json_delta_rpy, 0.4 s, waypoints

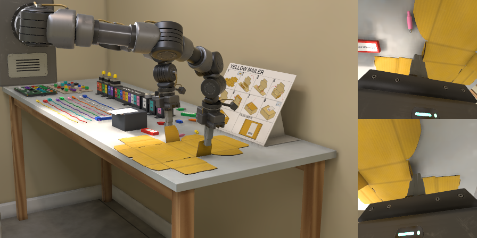R 645 -197 59, -2 15 -99, 16 -98 -15, 0. L 603 64 60, 3 -14 -99, 16 -98 15, 0. Base. Camera -184 -1917 595, 37 90 -23, 92 -38 1

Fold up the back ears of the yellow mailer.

{"right": {"position": {"x": -7.1, "y": 46.7, "z": -23.6}, "rotation": {"roll": 5.1, "pitch": 0.8, "yaw": 0.5}}, "left": {"position": {"x": 7.4, "y": -46.0, "z": -23.3}, "rotation": {"roll": -5.1, "pitch": -0.6, "yaw": 0.0}}}
